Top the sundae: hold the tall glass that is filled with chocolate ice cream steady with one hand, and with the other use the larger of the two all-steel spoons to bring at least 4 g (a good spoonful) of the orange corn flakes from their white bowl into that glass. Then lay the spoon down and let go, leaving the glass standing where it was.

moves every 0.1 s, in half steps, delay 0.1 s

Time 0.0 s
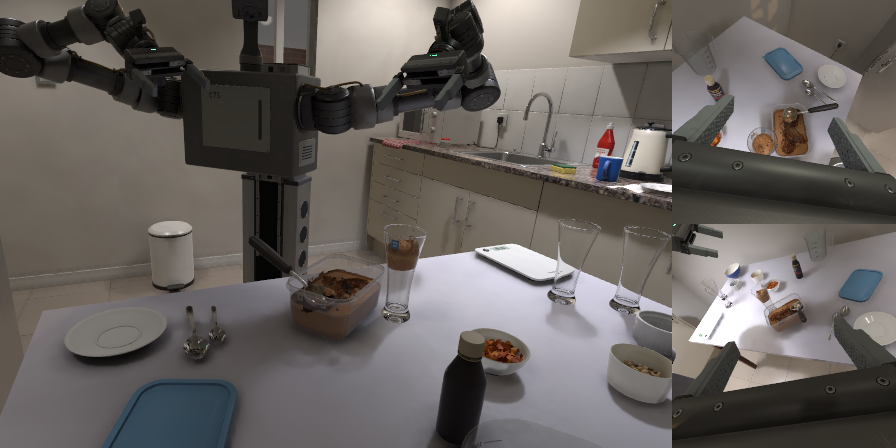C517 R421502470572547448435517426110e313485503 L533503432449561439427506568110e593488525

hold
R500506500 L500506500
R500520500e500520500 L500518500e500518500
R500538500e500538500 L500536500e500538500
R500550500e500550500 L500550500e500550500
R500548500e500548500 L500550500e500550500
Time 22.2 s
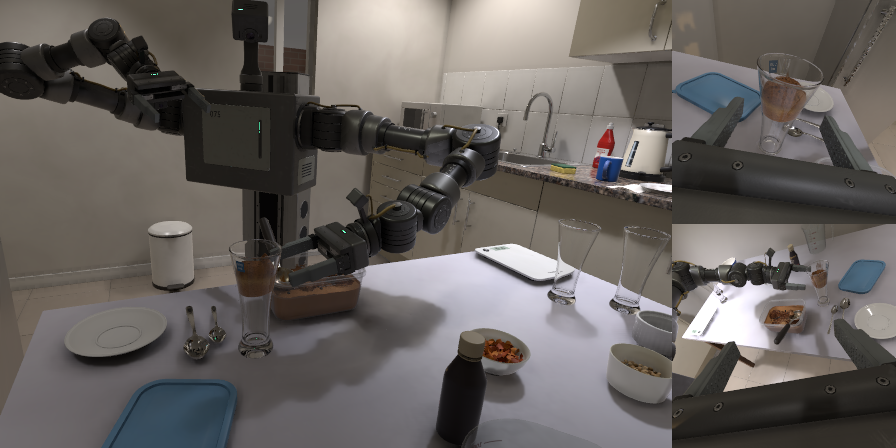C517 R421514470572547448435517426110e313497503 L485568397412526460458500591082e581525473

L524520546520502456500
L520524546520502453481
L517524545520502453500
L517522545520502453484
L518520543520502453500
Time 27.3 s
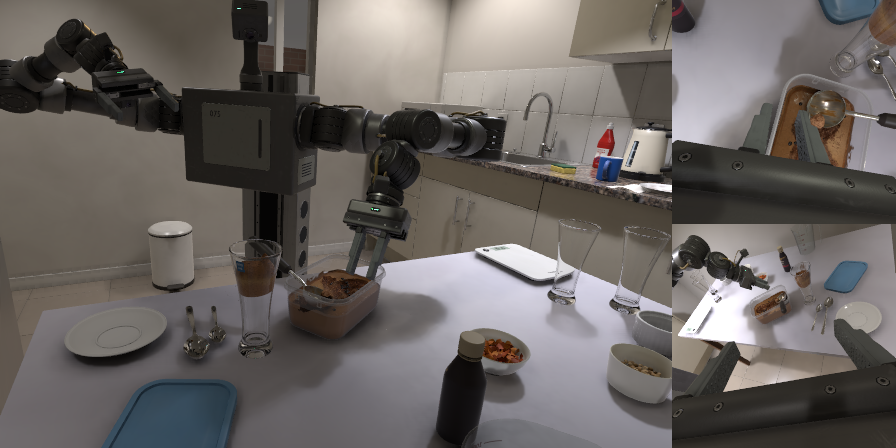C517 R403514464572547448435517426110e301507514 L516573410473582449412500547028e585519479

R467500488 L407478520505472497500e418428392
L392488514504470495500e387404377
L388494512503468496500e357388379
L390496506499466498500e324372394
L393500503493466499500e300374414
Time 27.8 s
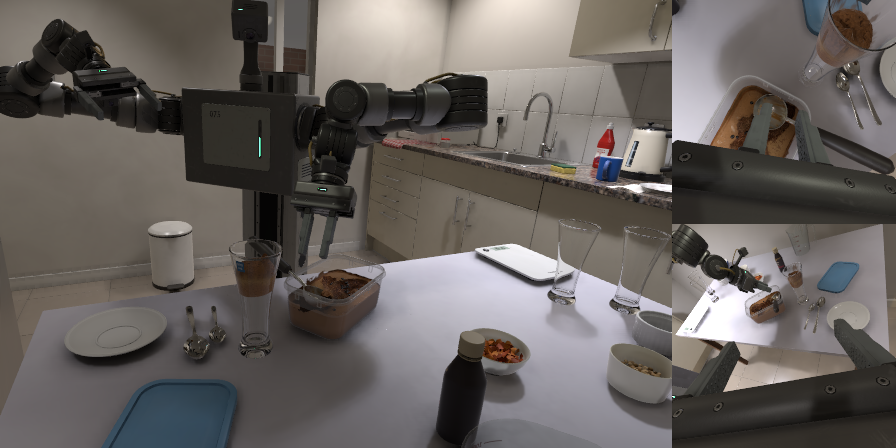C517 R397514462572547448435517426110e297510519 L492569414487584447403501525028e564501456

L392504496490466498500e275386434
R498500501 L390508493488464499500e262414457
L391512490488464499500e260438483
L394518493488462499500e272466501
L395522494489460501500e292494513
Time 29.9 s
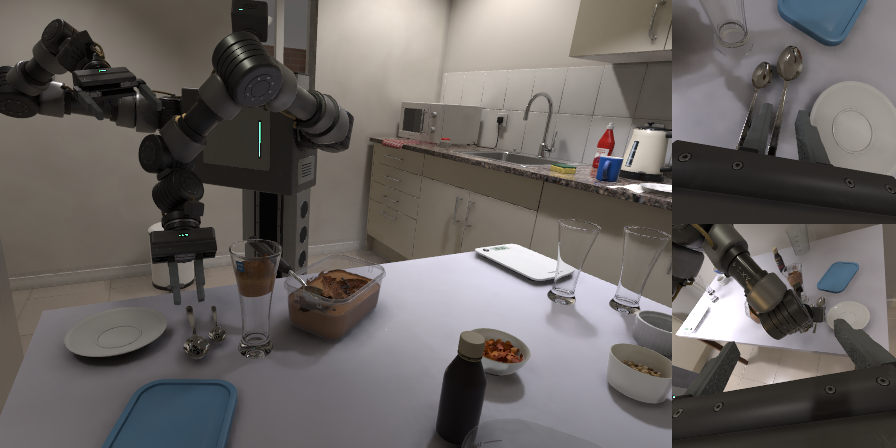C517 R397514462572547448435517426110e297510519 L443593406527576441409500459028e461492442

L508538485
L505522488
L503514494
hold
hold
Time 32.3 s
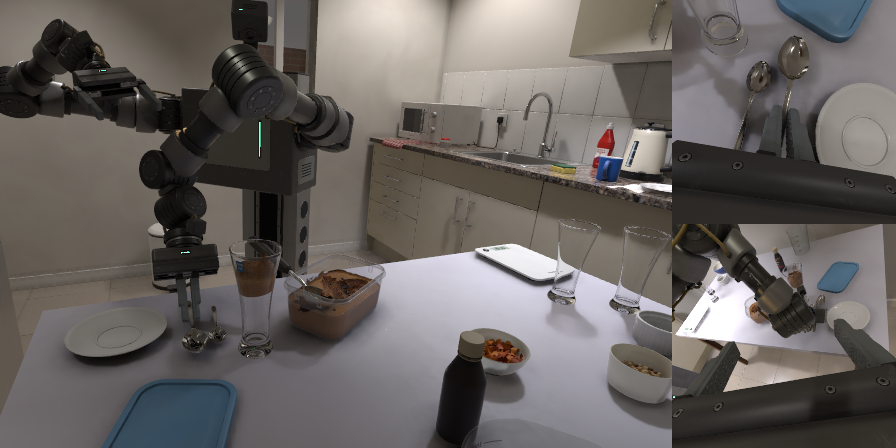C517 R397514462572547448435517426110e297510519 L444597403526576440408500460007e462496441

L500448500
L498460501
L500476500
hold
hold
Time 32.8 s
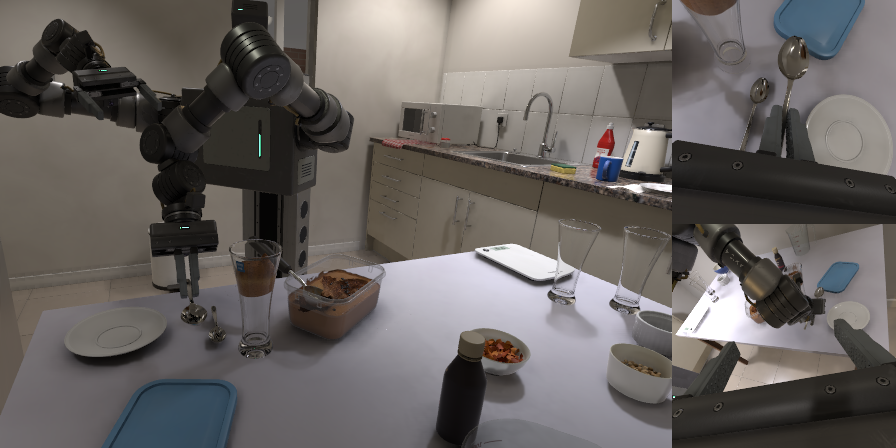C517 R397514462572547448435517426110e297510519 L444586403526576440408500460007e465488442

hold
hold
L501484502
L501466502
L502436504
L503412505
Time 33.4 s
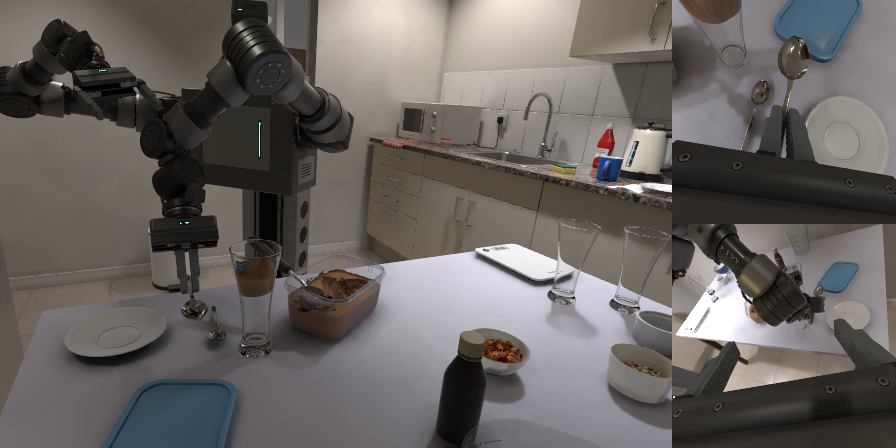C517 R397514462572547448435517426110e297510519 L444583403526576440408500460007e466485443

L504392507e525420534
L506386506498498501500
L515388503499498503500e543416543
L532394497499498507500e565422538
L557412488500498513500e599434524
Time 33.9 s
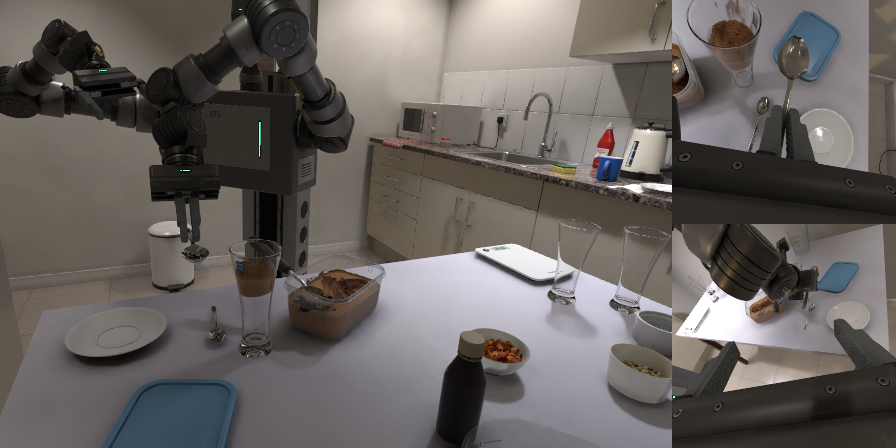C517 R397514463572547448435517426110e297510519 L445559404526576440409499459007e473467451

R504500498 L578430481500496521500e629452509
R508508489 L595456474500496525500e651474499
R515518476499498503500 L602474471499494528500e660494499
R525534453497496506500 L605492472498494530500e669518499
R535546434495494507500 L606500473497492533500e678544498
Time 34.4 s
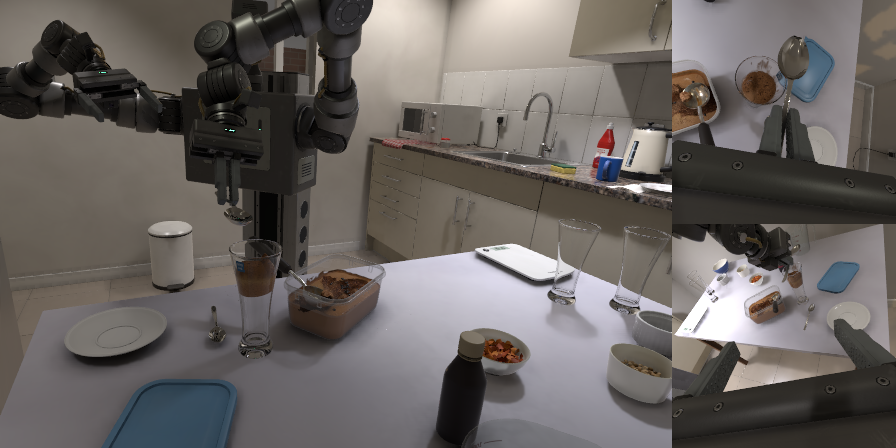C517 R398516461572547449436517425110e298511517 L464543400514579440411483457007e504457454

R546556424495494507500 L607514480497492533500e686576496
R554556422496496505500 L605524485496492536500
R559556423497498504500 L602538491495490537500e674610521
R563554426496498502500 L597546496493488538500e665630534
R564554425496498502500 L594554502493488538500e655650549
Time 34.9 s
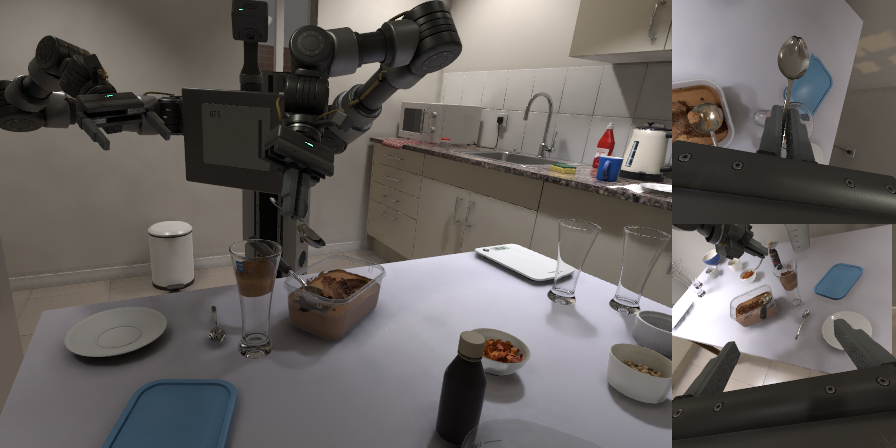C517 R410528443572549450438511422110e309519502 L490547395495578438423457452007e548475456

R566554424498498501500 L592558503493488538500
R570552427 L593558505493488538500
R569552429497500499500 L594556507493488538500
R570552431 L598552509493488538500
R571552433495500498495 L597548507492488536500
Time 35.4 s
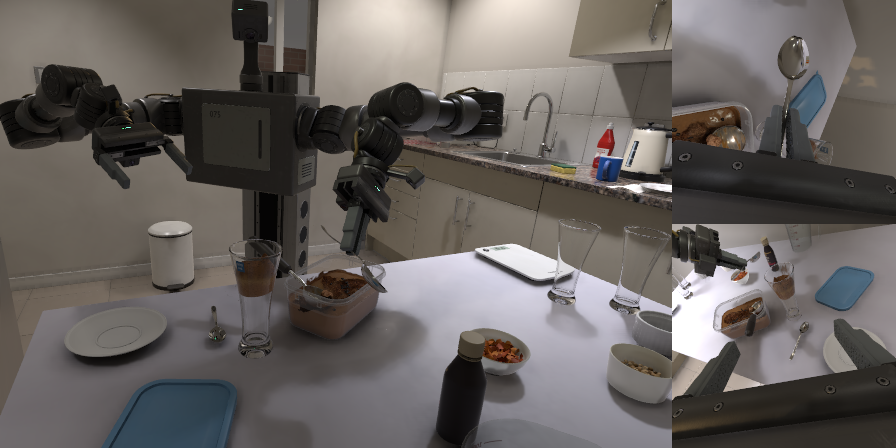C517 R426542425572549451440509421110e326527488 L512561396478570432446433449007e581510474

R572554435495500498500 L599546507493490533500
R574556438494500497488 L601544507492490532500e532608619
R576556442491502496500 L602538509492490532500e518598611
R579558449487502498493 L602534509492490532500e505586595
R580556455485502497500 L602534509493490529500e498570582
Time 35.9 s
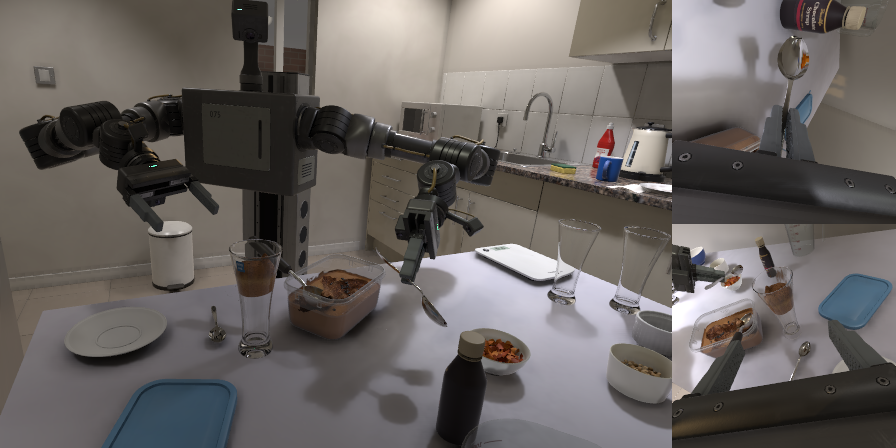C517 R445555410573546449440507420098e344537480 L537572398466557425472418450007e592538503

R574552461486502496497 L594530507492492527500e494556565
R557542472488502495500 L574524506493494522500e494538544
R537526480491502496500 L549514503496496514500e495522525
R518512491 L524506503
hold
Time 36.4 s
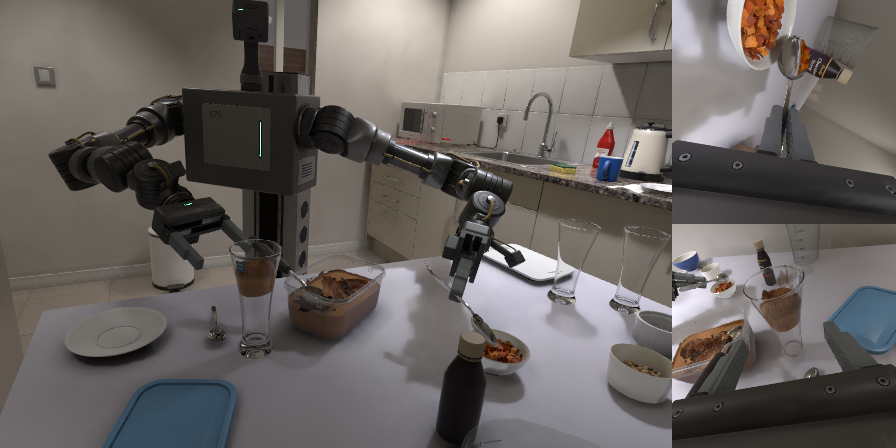C517 R461567401574539444440500420088e359547478 L557579400460545420492412454007e591550518

L498498501
hold
hold
hold
R504504495
R514510488
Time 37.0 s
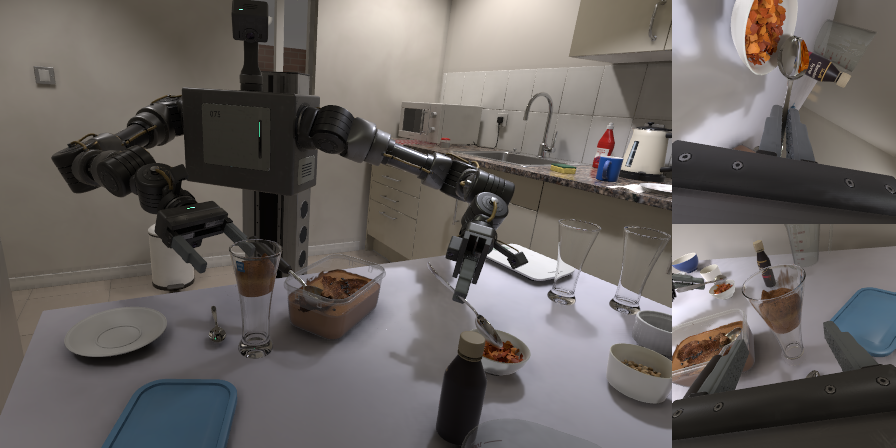C517 R462568401574538444439500421088e360547478 L558579400460545420492412454007e591550518

R529522478
R540532469
R544534468
R544528468 L500500500
R537518471 L500500500498500501500
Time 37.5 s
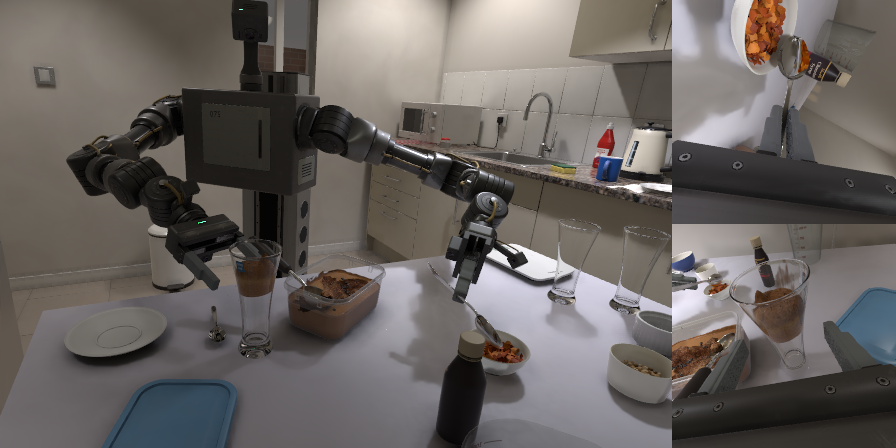C517 R469573395574538444440500420088e371548476 L558579400460545420492412454007e591550518

R532512474
R522506482
R515504490
R506500494 L498498501
hold
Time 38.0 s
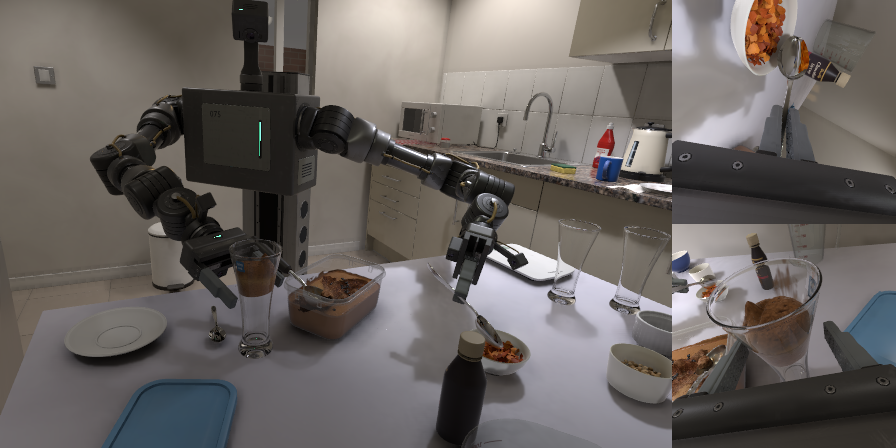C517 R476576390574538444440500420088e383546476 L558579400460544420493411454007e591551518

hold
R500500500500500500460
R500500500500500500460
R500500500500500500460
R500498500500500500460
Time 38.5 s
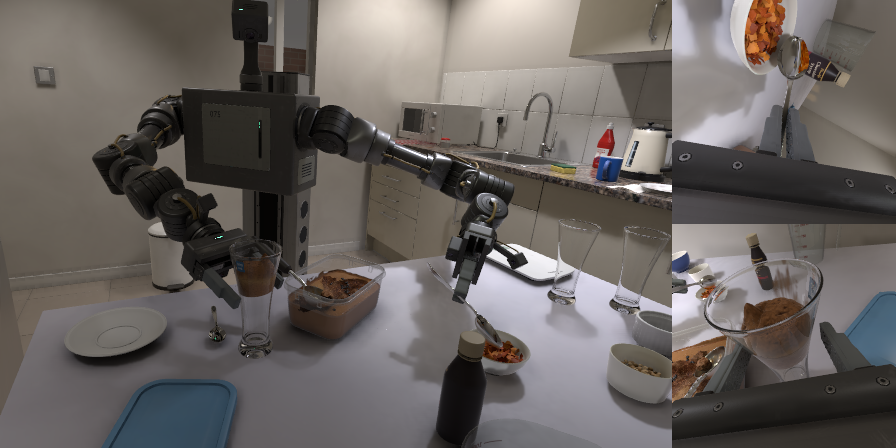C517 R476576389574538444439500420073e384546476 L558579400460544420493411454007e591551518

R500498500500500500460
R500500500500500500490
R498500501500500500490
R498500501500500500490
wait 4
L500506500
L500514500501500502500
L500530500499498503500
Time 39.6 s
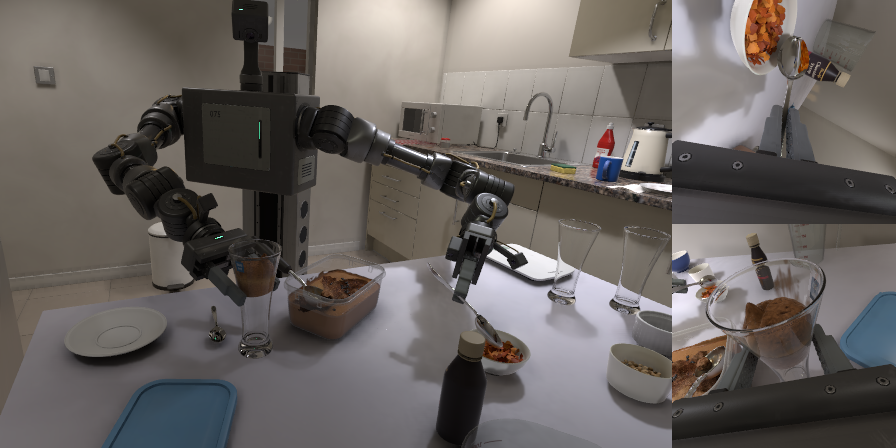C517 R476576390574538444440500420060e384546476 L558579400460544420493411454007e591551518

L501540502497498504500
R500500500 L510540506
L517532511501502497500
L517520518508508485500
L510512519515512472500e512460484
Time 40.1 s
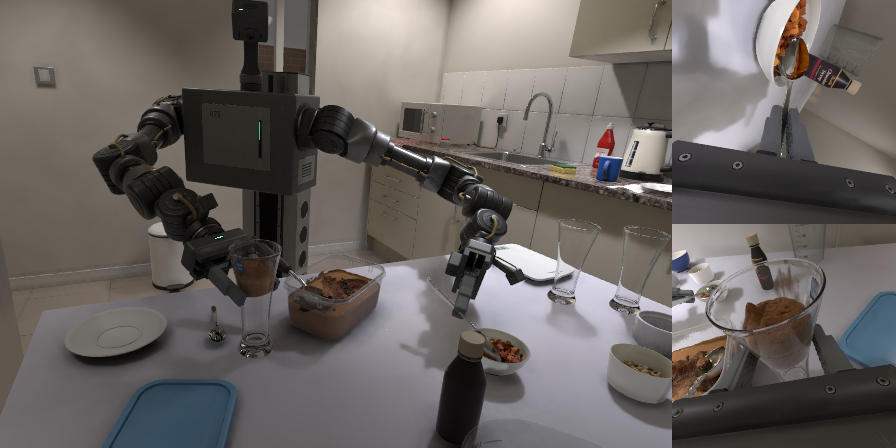C517 R476576390574538444439500420060e384546476 L560587401459543419494411455007e590553520

L513504502520514465500e513444461
L515504485519516463500
L509502495517516464500
L498504517515516465500
L501502511514514467500
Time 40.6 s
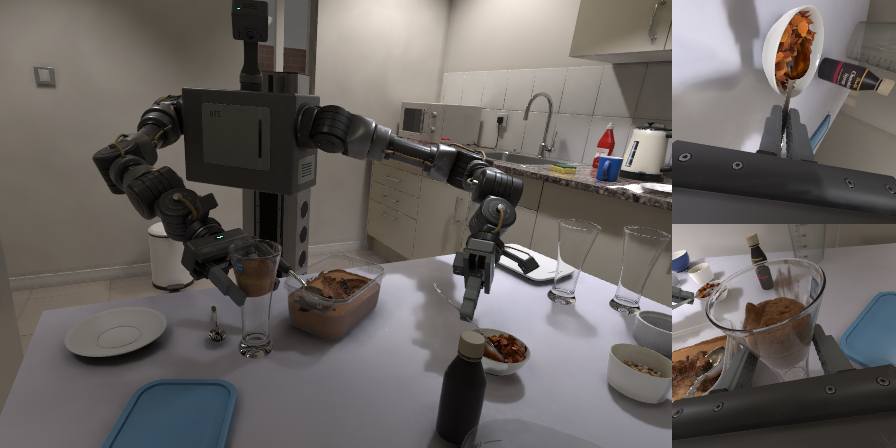C517 R476576389574538444439500420060e384546476 L563589402465564431466423446007e593541511

L510500490515514469500
L507502496515512472500
L497502515512510476500
L498500510508508477500
L508498489509510479500
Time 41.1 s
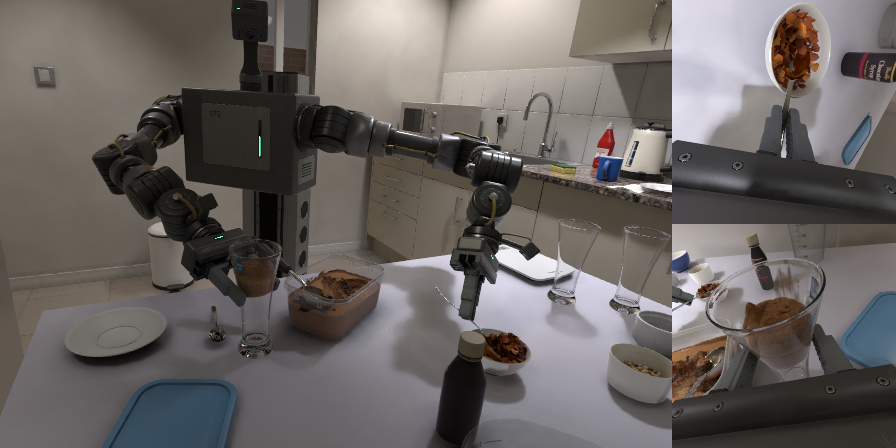C517 R476576389574538444440500420060e384546476 L563590404476579443442441443007e593533504

L504502495511510478500
L497502515511510478500
L500500509508508477500
L510498490508510477500
L504502495512510476500
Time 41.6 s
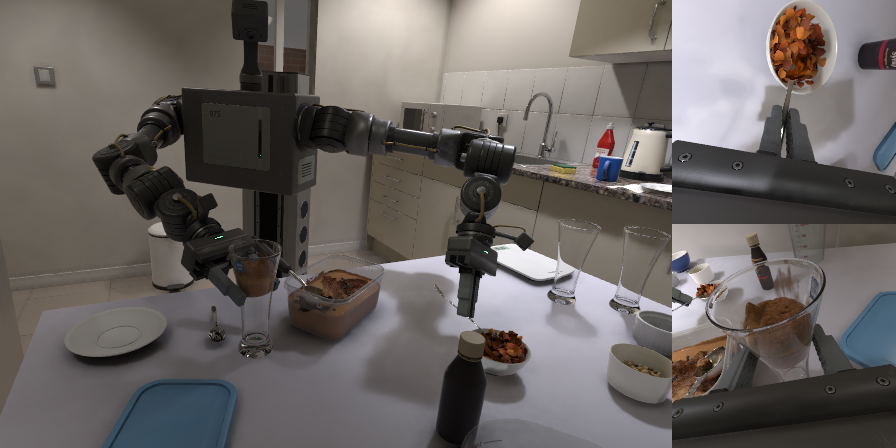C517 R476576390574538444440500420060e384546476 L564590405487586451429458444007e591528496

L494504514514512470500
L497502506513512466500
L507500487513514466500
L504496491513514466500
L493490508511512465500
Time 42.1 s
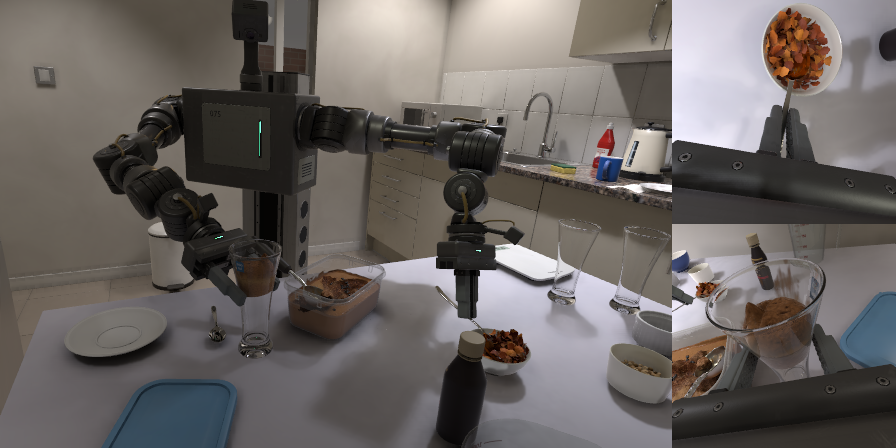C517 R476576390574538444439500420060e384546476 L565591404504592462416483449007e587522484

L490474510505510463500
L491460500502510465500
L494462492499508473500e475464466
L494474494500504482500e484464479
L499486498e489472488
